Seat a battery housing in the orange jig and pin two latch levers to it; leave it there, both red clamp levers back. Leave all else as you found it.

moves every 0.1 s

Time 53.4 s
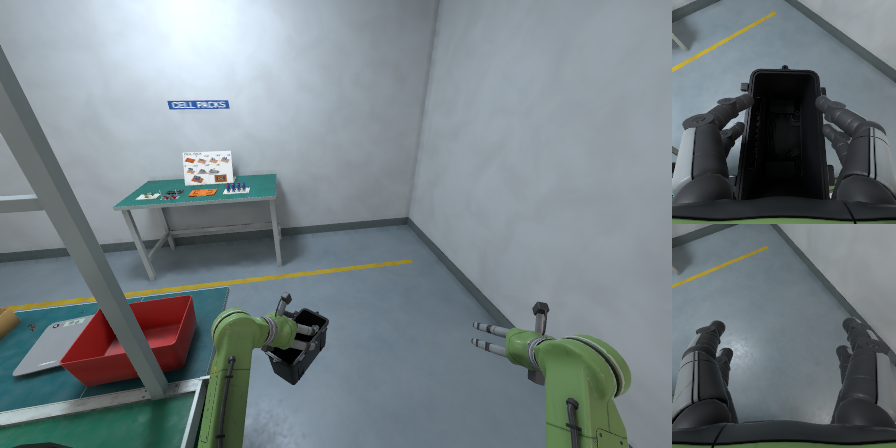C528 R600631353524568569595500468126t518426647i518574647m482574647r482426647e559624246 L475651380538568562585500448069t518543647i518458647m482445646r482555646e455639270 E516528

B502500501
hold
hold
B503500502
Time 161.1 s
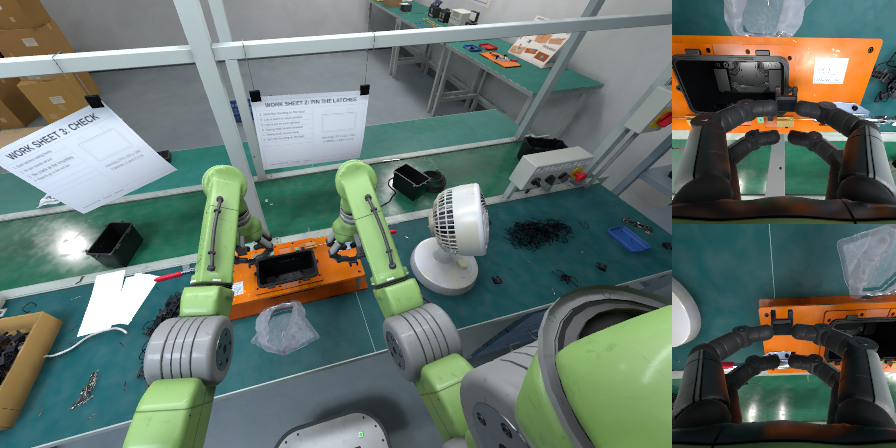C549 R511649355500600499403499477016t518483631i518515632m482512630r482488630e534612285 L443654358500600499403500476016t518518631i518485632m482488630r482512630e447607280 E486549

R526499529 L506517547
R525499526e505492519 L506520543
R520498521e505490514 L504522530e501495521
R515499515 L502524516
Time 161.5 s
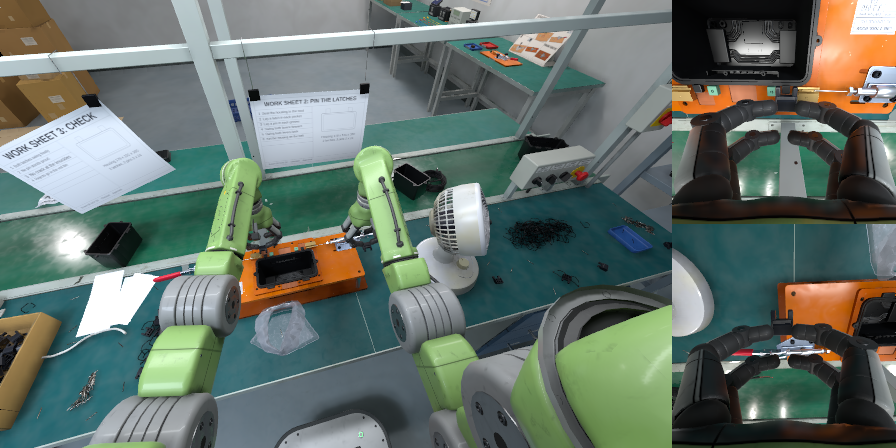C549 R520649366499600499403499477016t518483631i518515632m482512630r482488630e536608292 L445663373500600498403500476016t518518631i518485632m482488630r482512630e447602295 E486549

R508498507 L500515506
L500505500
R500498498502500500500
hold
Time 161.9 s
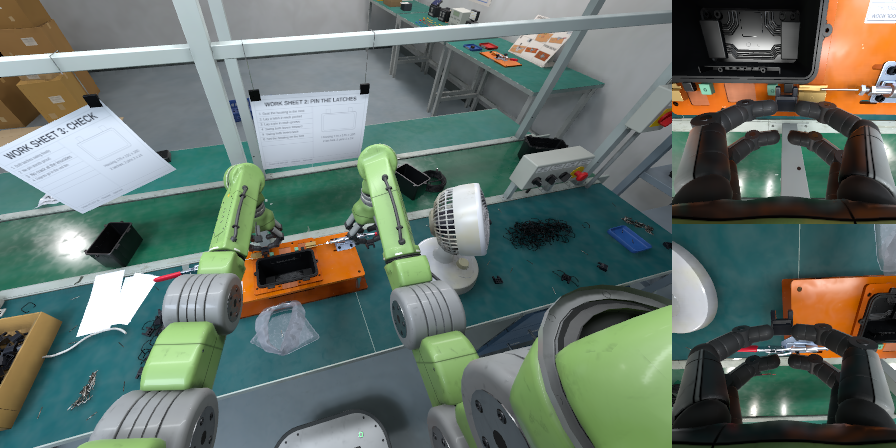C549 R522649367499600500403499477016t518483631i518515632m482512630r482488630e537608294 L445666374500600499403500476016t518518631i518485632m482488630r482512630e447603297 E486549

L499500499501500500500
hold
hold
L498501500500499500500
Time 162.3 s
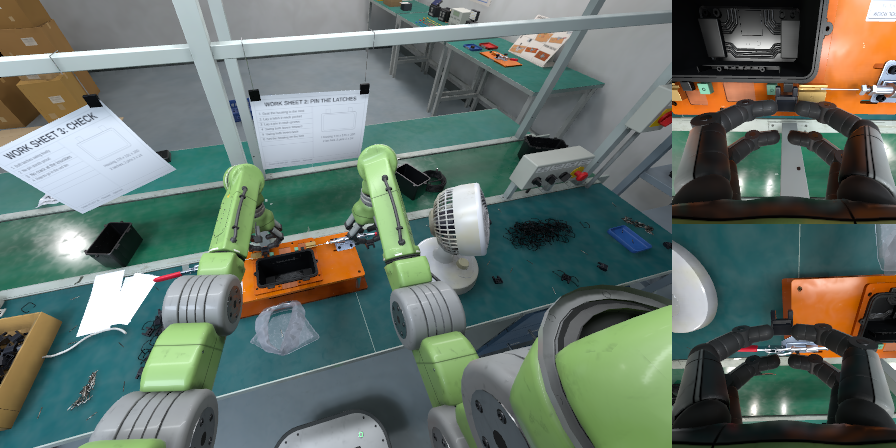C549 R522649367499600500403500477016t518483631i518515632m482512630r482488630e537608294 L445666374500600500403500476016t518518631i518485632m482488630r482512630e447604296 E486549

L497503501
L497502500
L499501499
hold
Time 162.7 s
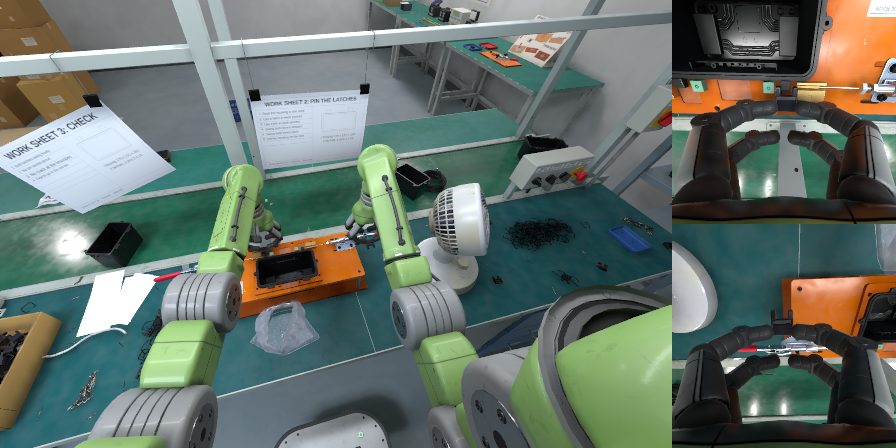C549 R522649367499600500403500477016t518483631i518515632m482512630r482488630e537608294 L444667375500600500403500475016t518518631i518485632m482488630r482512630e447604297 E486549

hold
hold
L501499498
hold
hold
L500499498
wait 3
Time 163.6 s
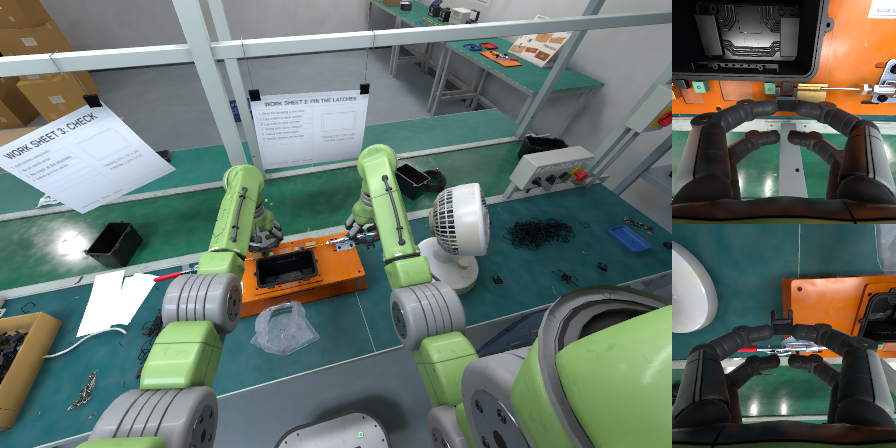C549 R522649367499600500403500477016t518483631i518515632m482512630r482488630e537608294 L444667375500600500403500475016t518518631i518485632m482488630r482512630e447604297 E486549

hold
L499499498
hold
hold
L500499498
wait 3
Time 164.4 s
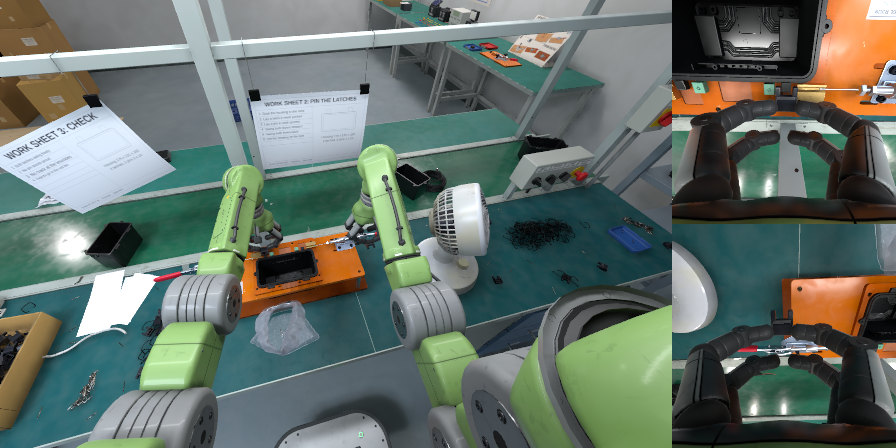C549 R522649367499600500403500477016t518483631i518515632m482512630r482488630e537608294 L444667375500600500403500475016t518518631i518485632m482488630r482512630e447604297 E486549

L500500499
L500501499500499500500
L500502499
L500503499
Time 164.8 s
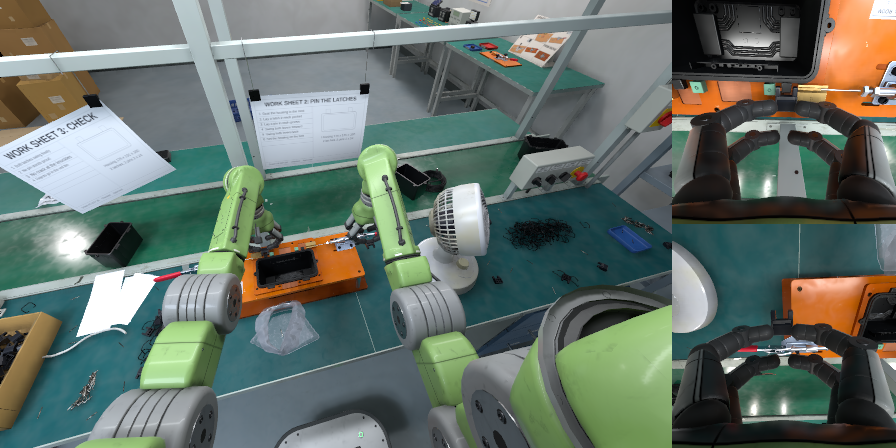C549 R522649367499600500403500477016t518483631i518515632m482512630r482488630e537608294 L444668375500600500403500475016t518518631i518485632m482488630r482512630e447604297 E486549

L500504499
L500504499
L500504499
L499502500
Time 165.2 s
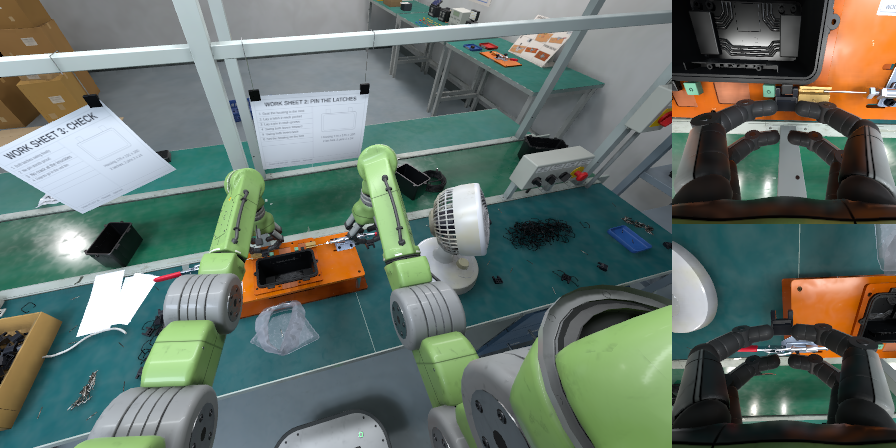C549 R522649367499600501403500477016t518483631i518515632m482512630r482488630e537608294 L444670375500600500403500475017t518518631i518485631m482488630r482512630e447605297 E486549

L499500500
L499500500i500504498m500501500r500499500
hold
hold
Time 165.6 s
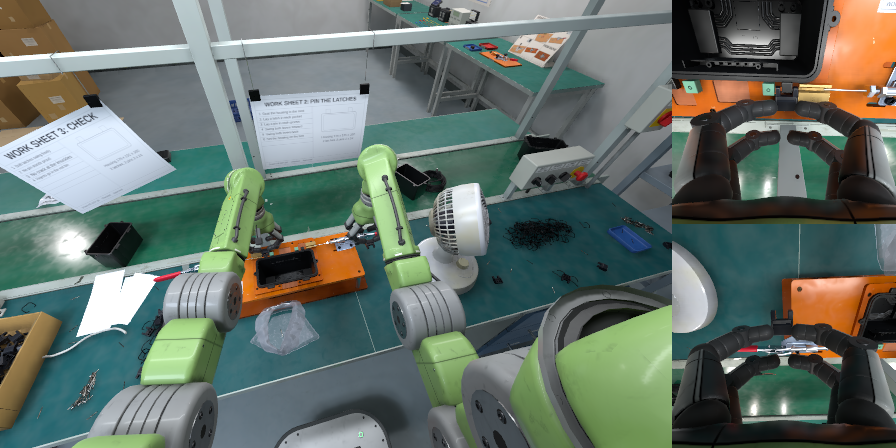C549 R522649367499600501403500477016t518483631i518515632m482512630r482488630e537608294 L444670376500600500403500475017t518518631i518485631m482489630r482511630e447604298 E486549

Li500503499
Lt500499500i500501500
Lt500501500i500499500m500499500r500501500
Lt500502500i500498500m500498500r500502500
Lt500503500i500497500m500497500r500503500
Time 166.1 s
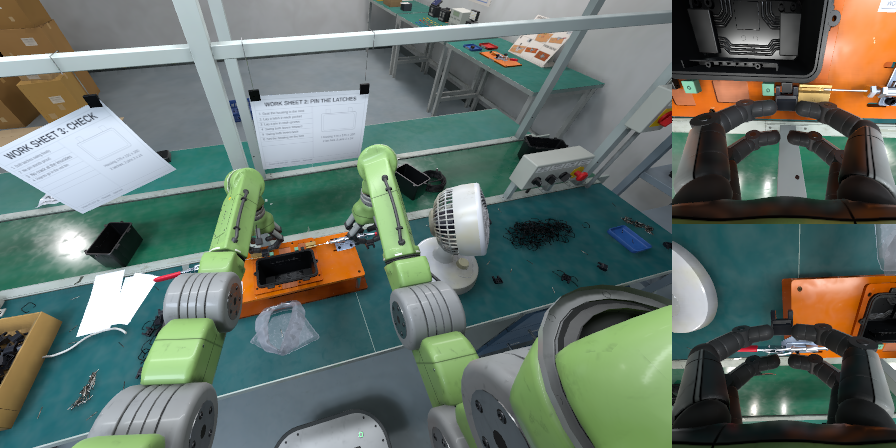C549 R522649367499600500403500477016t518483631i518515632m482512630r482488630e537608294 L444670375500600500403500475018t518519631i518485631m482488630r482512630e447604298 E486549

Lt500504500i500495500m500494500r500506500
Lt500507501i500493499m500491500r500509500
Lt500506500m500491500r500508500
Lt500503500m500494501
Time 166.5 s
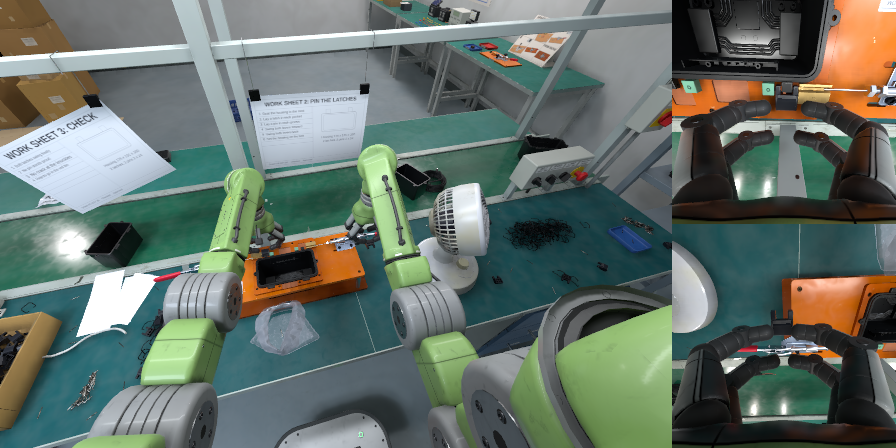C549 R522649367499600500403500477016t518483631i518515632m482512630r482488630e537608294 L444670376500600500403500475031t518525631i518478631m482480630r482520630e447604298 E486549

hold
Lt500499499
hold
Lt500498500
Lt500498500
hold
R499500499 L500496498t500497500i500503500m500503500r500498500
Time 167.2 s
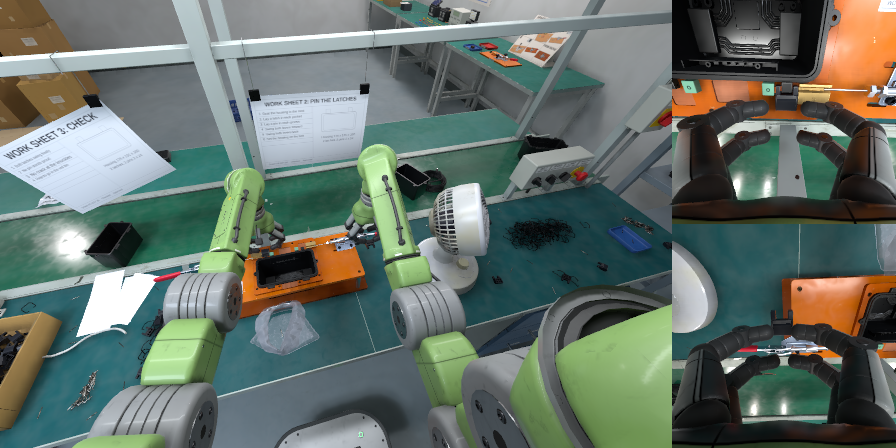C549 R522649367499600500403500477016t518483631i518515632m482512630r482488630e537608294 L444670375500600500403500475031t518524630i518477631m482477631r482522630e447604298 E486549

R494500499e499499502 L499483494t500495500i500505500m500505500r500496500e499504496
R489501498e495496502 L496470486500502500500i500505500m500505500r500496500e499504496
R485501497 L488470472500506500500t500497500i500505500m500505500r500496500
R483502497 L481478458500510499500t500497500i500505500m500505500r500496500
